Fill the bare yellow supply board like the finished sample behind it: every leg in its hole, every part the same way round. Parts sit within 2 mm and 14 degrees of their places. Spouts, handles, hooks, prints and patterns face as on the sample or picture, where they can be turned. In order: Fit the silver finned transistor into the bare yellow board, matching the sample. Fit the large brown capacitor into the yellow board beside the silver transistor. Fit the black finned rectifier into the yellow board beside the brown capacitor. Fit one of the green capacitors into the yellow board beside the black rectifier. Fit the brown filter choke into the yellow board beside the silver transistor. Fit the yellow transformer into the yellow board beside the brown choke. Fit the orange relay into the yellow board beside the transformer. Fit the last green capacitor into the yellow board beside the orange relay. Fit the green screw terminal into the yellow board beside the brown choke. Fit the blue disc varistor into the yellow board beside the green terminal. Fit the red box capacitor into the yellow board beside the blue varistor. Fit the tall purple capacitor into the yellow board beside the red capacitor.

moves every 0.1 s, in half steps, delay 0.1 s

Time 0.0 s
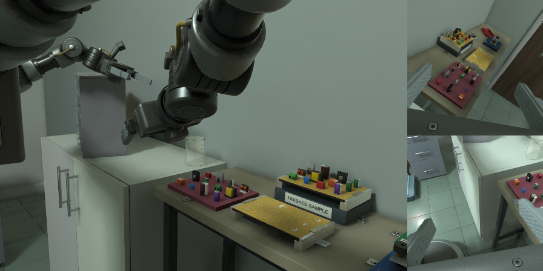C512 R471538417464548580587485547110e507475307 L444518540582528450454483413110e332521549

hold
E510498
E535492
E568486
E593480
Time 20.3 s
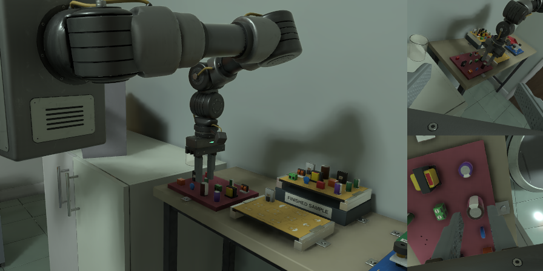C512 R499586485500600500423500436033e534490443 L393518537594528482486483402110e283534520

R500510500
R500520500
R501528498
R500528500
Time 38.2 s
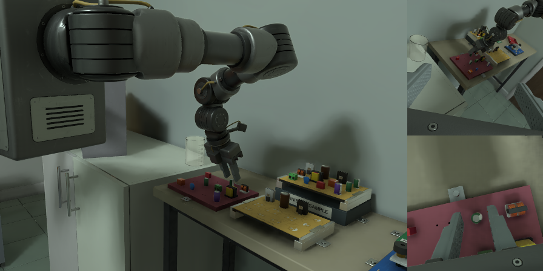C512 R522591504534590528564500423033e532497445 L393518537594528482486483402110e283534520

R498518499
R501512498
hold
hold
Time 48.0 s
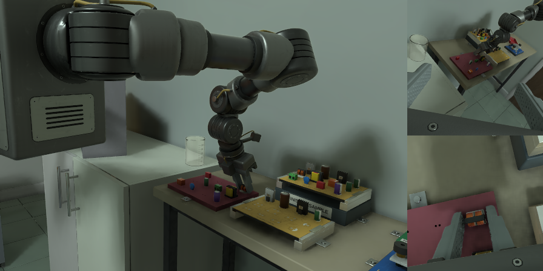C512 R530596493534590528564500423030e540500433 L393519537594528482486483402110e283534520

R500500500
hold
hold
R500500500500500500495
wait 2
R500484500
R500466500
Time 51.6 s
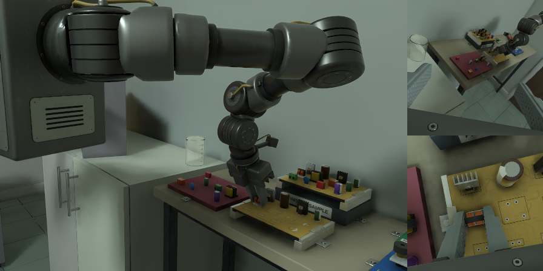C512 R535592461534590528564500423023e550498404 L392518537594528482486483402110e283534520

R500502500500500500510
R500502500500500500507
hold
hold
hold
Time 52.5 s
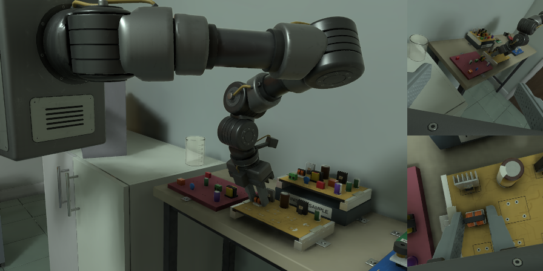C512 R535592461534590528564500423030e550498404 L392518537594528482486483402110e283534520

hold
R500484500500500500509
R500466500
R496446504
R490436515
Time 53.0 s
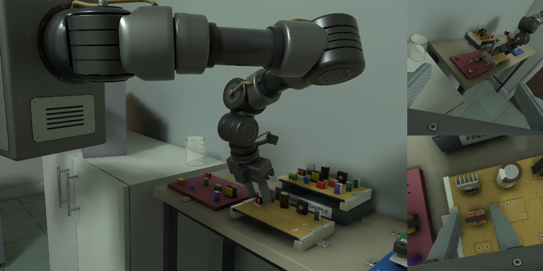C512 R535589461534590529564500423039e550496404 L393519537594528482486483402110e283534520

R469448545e482454567
R449470575e469460608
R438494594497500501500
R441510593
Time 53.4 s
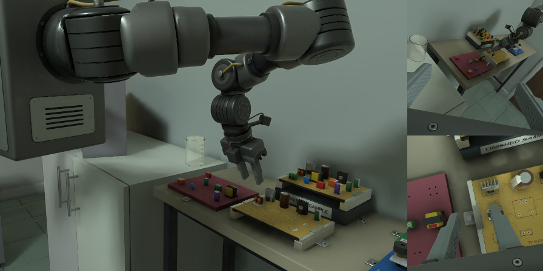C512 R529579469534590529564500424039e547487415 L393518536594528482486483402110e283534520

R456532567
R476548535
R490554511
R497550501
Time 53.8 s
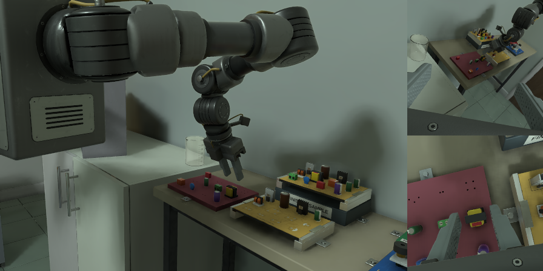C512 R520583483534590527564499423039e539491434 L392519537594528482486483403110e283534520

R500540500
R500534500
R500526500
R501518498
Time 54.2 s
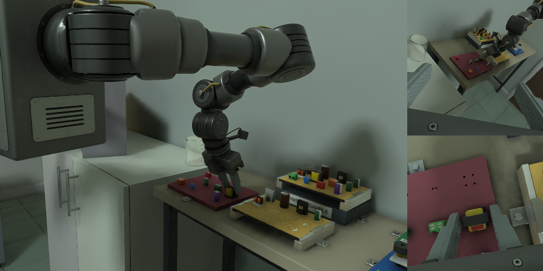C512 R520593484534590528564500423039e539498435 L393519537594528482486483402110e283534520

hold
hold
R500500500
hold
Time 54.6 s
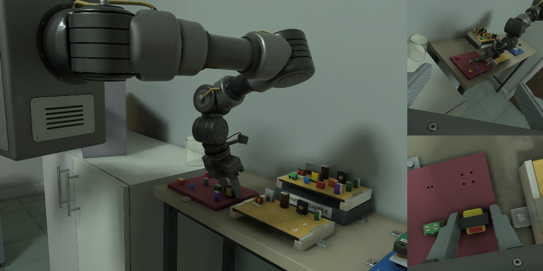C512 R520595484534590528564500423039e539500435 L393518537594528482486483402110e283534520

hold
R500500500500500500488
hold
hold
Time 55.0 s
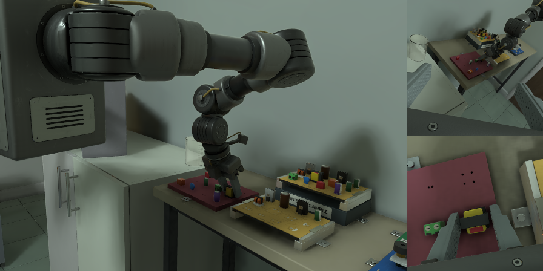C512 R520595484534590528564500423039e539500435 L393519537594528482486483402110e283534520

hold
hold
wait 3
R500482500
R500460500e502462496
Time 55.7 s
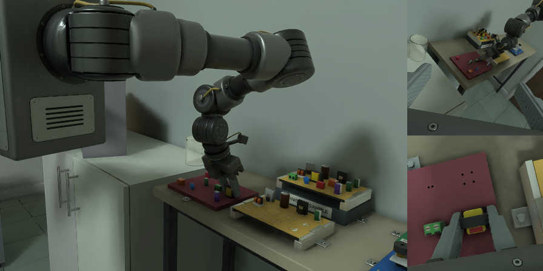C512 R520595484534590528564500423032e539500435 L393519537594528482486483402110e283534520

R500432500e503440495 Le500498500
R504418493e504434487
R525424463e521440448
R551434432e538450405
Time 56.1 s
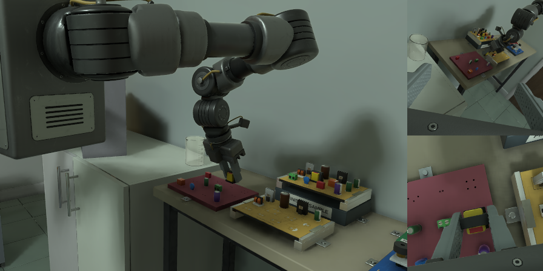C512 R520581483533590528565500424032e540491434 L392519537594528482486483403110e283534519

R570466403e549482368
R579486394e547498347
R581508390e536518341
R573524402e522532346
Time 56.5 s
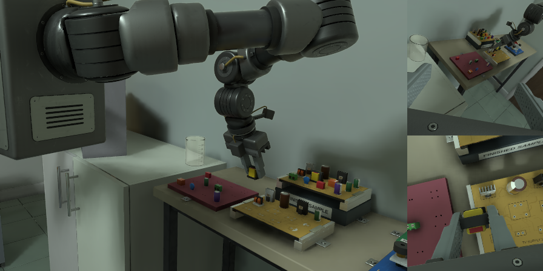C512 R535575464533590528564500424032e548485409 L393519537594528481486483402110e283534520

R548546434
R526564466
R508560488
R503544499
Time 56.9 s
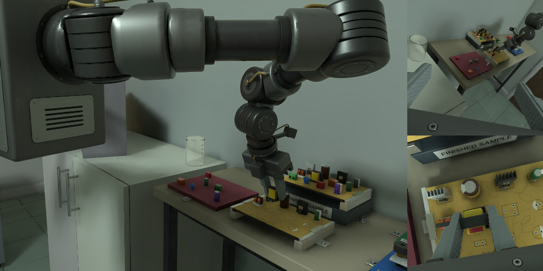C512 R544585451533590528564500423032e551493387 L392518536594528482486483402110e283534520

R499522502
hold
hold
hold
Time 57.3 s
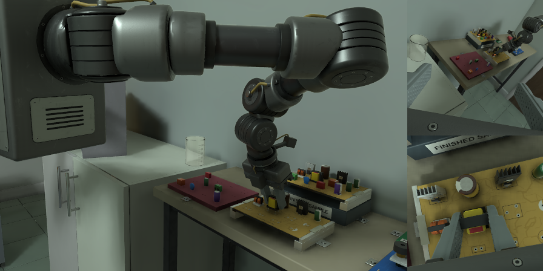C512 R544589452534590528564500423032e551497387 L393518537594528482486483402110e283534520

R500500500
R500502500
R500504500
R500506500
